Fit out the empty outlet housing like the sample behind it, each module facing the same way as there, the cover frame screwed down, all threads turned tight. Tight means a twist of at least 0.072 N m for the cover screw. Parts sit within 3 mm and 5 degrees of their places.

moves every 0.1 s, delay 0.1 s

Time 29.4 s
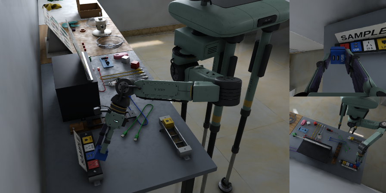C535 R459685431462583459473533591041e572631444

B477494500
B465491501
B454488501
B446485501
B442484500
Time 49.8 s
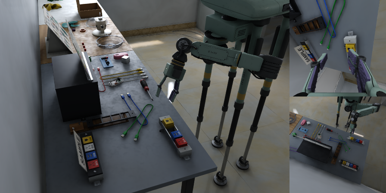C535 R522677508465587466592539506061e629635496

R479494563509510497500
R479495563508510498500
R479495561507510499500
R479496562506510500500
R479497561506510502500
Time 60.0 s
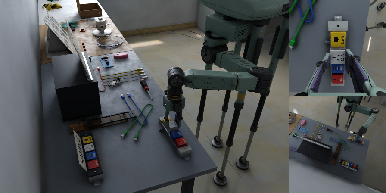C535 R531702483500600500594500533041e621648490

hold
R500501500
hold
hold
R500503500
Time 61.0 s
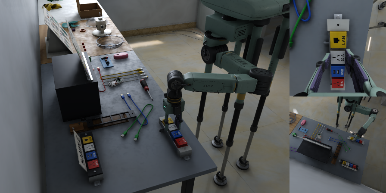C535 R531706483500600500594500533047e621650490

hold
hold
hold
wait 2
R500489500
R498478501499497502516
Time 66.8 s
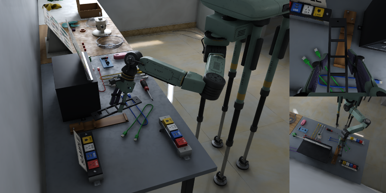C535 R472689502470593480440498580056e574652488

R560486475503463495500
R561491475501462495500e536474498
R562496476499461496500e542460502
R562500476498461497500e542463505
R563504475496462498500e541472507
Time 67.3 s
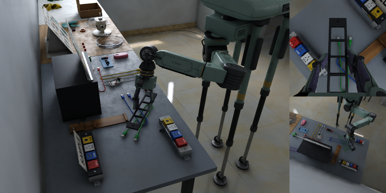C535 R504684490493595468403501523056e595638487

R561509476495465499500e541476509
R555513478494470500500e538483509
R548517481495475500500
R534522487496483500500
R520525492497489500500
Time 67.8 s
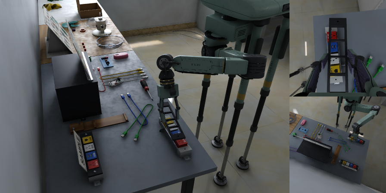C535 R530691479511591461403501474056e611631491

R508520497498495500500
R502513500
R500506500500500500500
hold
R500500500
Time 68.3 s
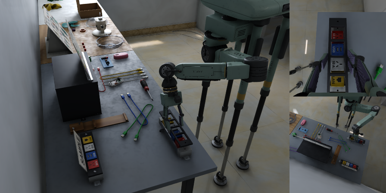C535 R533699478514591460405500468056e614635491

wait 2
R500506501
R500512501
R500512501
R500509500
R500508500
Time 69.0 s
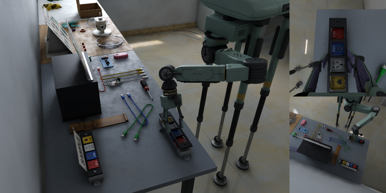C535 R533703479514591460405500468056e614637490

R500508500
R500507500
R500505500
R500503500
hold
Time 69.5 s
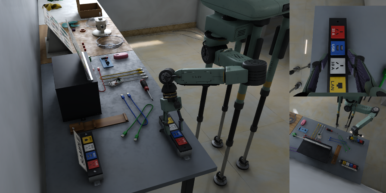C535 R533706478514590460405500468056e613638490

hold
R500501500500499500514
hold
hold
hold
R500500500
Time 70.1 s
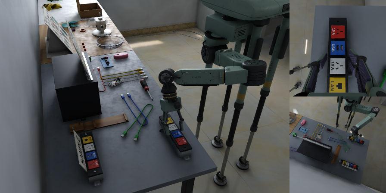C535 R533706478514590460406500467066e613638490

hold
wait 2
R500490500
R499478501500502501460
R494469502500508504460
R485467504500516508460
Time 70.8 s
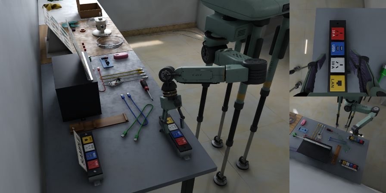C535 R533702479513591460405499468068e614636490

R469473508498525514462
R454484513496532518500
R444496517494538511500
R439503519492541502500
R438507520491539497500
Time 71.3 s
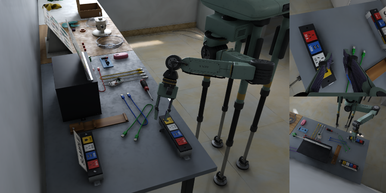C535 R515691484474587459404479517028e619639491

R441509519491535495500
R451507516492527497500
R460503513493519500500
R474501509495512502500
R484500505497507502500
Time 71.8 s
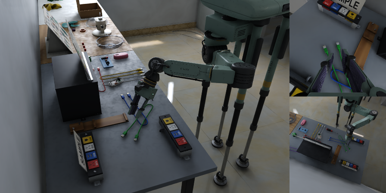C535 R485694493456583466429491570025e598641487

R493500502
hold
hold
hold
B502500500
B509498500
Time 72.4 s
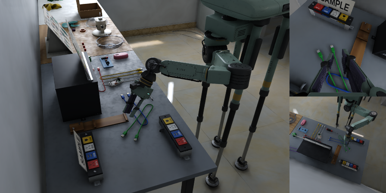C535 R482693494454582466432491572025e597641487

B523493500
B538488500
B547486500
B549485500
B546486500
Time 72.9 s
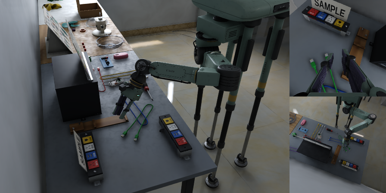C535 R465694489453582466432491572025e576641481

B535490500
B521494500
hold
hold
hold
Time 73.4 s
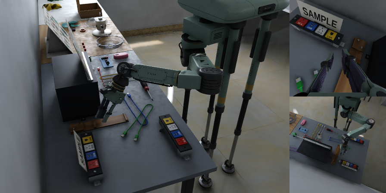C535 R451694486454582466432491572025e566641479

hold
hold
hold
R490500501500502497500
R477500500500506494500
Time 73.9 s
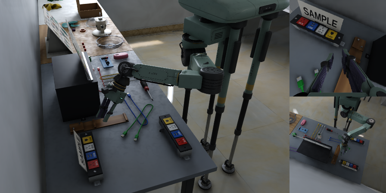C535 R452694486454582466432491573025e564641479

R462500497498512492500
R451498494496517491500
R444496493494521491500
R441496494493524491500
R451497500498522487500
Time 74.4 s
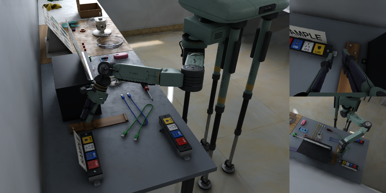C535 R431693484459587473451504587025e544639481

R464497509503518482500
R485499520507515479500
R502504527510513478500
R512510526510512479500
R514514521508510483500
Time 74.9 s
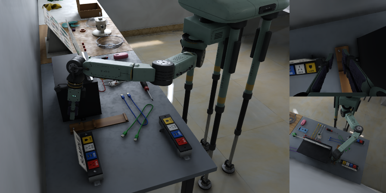C535 R416693491484598491485506599025e516639492

R510514512505506490500
R504512504
R501507500
R500502500500500500500
hold
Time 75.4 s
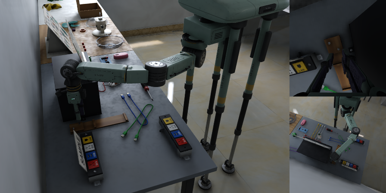C535 R420699496500600500496500600025e511643495

hold
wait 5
R500508501
R500516502
R500519501
R500516500
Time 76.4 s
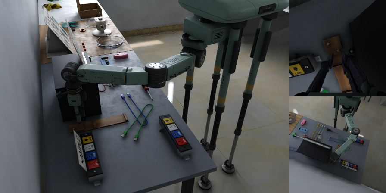C535 R420704497500600500496500600025e511645495

R500513501
R500511501
R500509500
R500507500
hold
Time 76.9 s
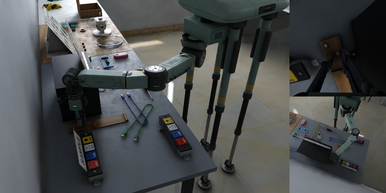C535 R420710497500600500496500600025e511648495

hold
R499500499500500500476
hold
R500500500
hold
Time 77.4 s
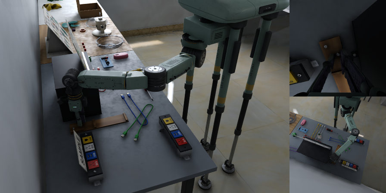C535 R420710497500600500496500600013e511648495

hold
hold
hold
hold
R500490500
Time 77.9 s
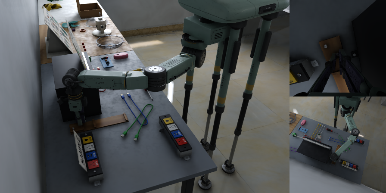C535 R420710497500600500496500600008e511648495

R501479500
R504468498498503503500
R510464496496506507500
R521463489491508515500
R531466485486510520500
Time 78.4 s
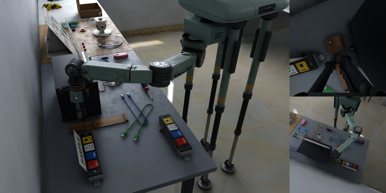C535 R424694495488599493503508600008e522639489

R541470482485512519500e576483474
R548475480486514512500e573490482
R554481477487515504500
R558485476489515496500
R559488476490516491500
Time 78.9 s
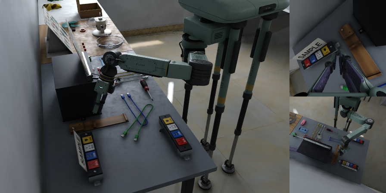C535 R451681484466590475525535590008e561631481

R558492476491516490500
R558495475492516490500
R559496475492517489500
R561498475492517488500
R560500476492517488500
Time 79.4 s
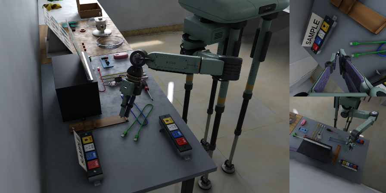C535 R480678472472591470554541573008e584629484

R559501475493517488500
R559503475493516487500
R559506476494516487500
R559508476495515488500
R558510477502514487500
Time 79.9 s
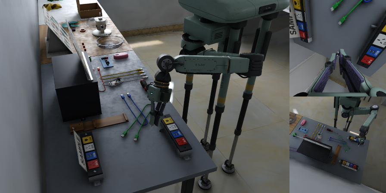C535 R515680458483592464583533544008e614632497

R558513478512514485500
R554518480519513485500
R548522482522512488500
R536525487519510492500
R521527493511506496500
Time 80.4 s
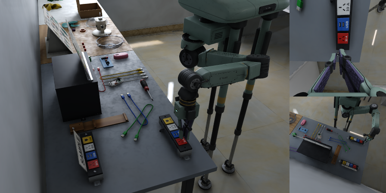C535 R542690448498600496596502528008e619638499

R509523496504503498500
R503516498
R500509500
R499503500500500500500
hold
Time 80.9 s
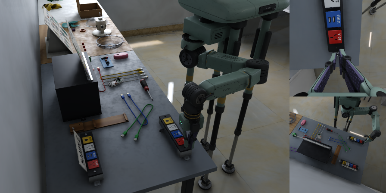C535 R545698447500600500597500525008e619642498

R500500500
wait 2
R499501501
R497504504
R494508506
R496509505
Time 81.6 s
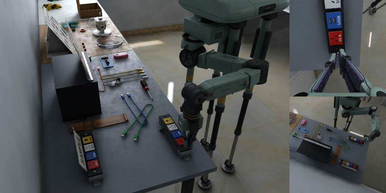C535 R544700449500600500597500525008e619642498

R498507502
R500504500
R500503500
hold
hold
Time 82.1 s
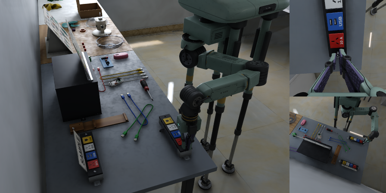C535 R543702449500600500597500525008e619644498

hold
R500502500
R500504500
R500505500
R500505500500503500500
R499503500500515500500
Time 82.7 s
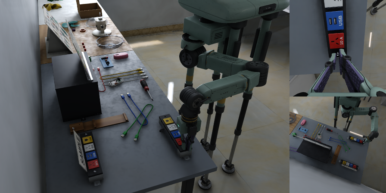C535 R543704449500600500597500523008e619645498

R498502500500528500500
R498502500500539500500
R497502500500544500500
R497502501500542500500
R498502501500536500500
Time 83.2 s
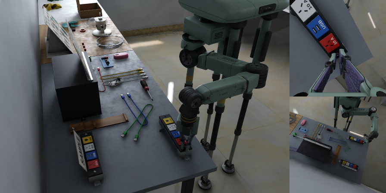C535 R542704449500600500591500458008e619647497

R498500501500521500500
R499499500
R499498500
R499497500
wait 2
R500496500500500500511
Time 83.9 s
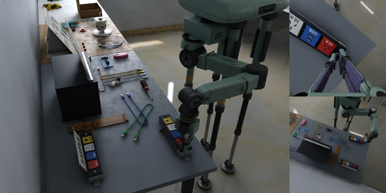C535 R542704450500600500581499442008e619647497

hold
hold
R500500500501500500500
hold
hold
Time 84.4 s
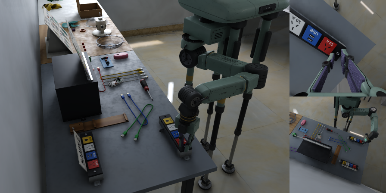C535 R542703450500600500581500442019e618647497

hold
hold
R499490500499499500500
R497479501497497501505
R487469504490490504500
R475466506481484508500e506485508
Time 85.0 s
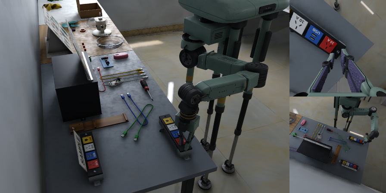C535 R541698450500600498583499444020e619645497

R466471508474481513500e508491509
R459478510472479518500e506497506
R451482513479476523500
R446485515491474526500
R440488518502471527500
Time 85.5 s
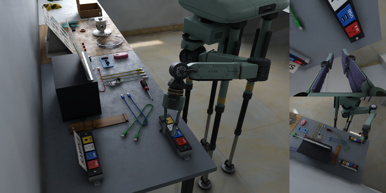C535 R522684455483588455597507477024e620640499

R439492519510470527500
R440495519514470526500
R440496519516469526500
R441498518517469525500
R441500519518469524500e448516481
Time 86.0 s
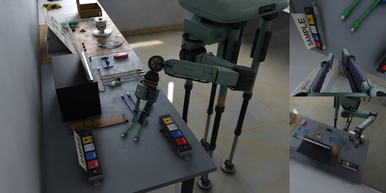C535 R490680464468583455580549534024e598644485

R443502518518469523500e447518485
R443503518519469522500e447518489
R440505519520469522500e446521492
R438507520521469521500
R438509520522470518500
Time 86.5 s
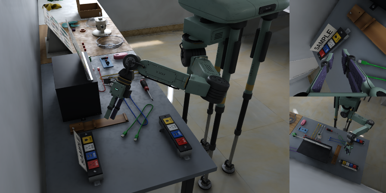C535 R454681475456582463515547587024e563655477

R440511519523471513500
R447513516525474499500
R454515515527477487500
R463514514523481481500
R472513511518485480500
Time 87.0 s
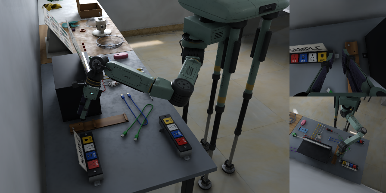C535 R425688485472594483467507594024e525655486

R476515510514486482500
R479520508510487486500
R485520505505490491500
R494515501502495497500
R499509499500498500500
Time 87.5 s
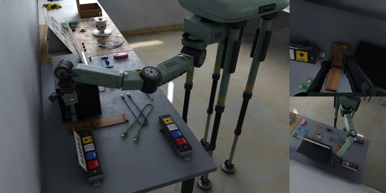C535 R414697489500600500447500585024e502654501

R500504498
hold
hold
hold
hold
hold
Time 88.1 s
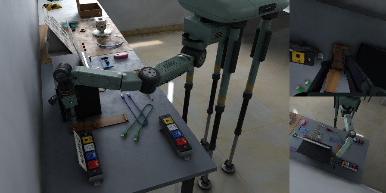C535 R414699489500600500447500585024e503654501

R500508500
R501516500
R501519499
R500516499
R500513500
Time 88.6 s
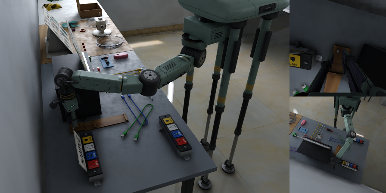C535 R415705489500600500447500585024e503657500

R500511501
R500508500
R500506500
R500504500
hold
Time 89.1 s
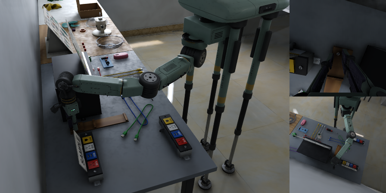C535 R415710489500600500447500585024e504660500

hold
R500500500500500500476
hold
hold
hold
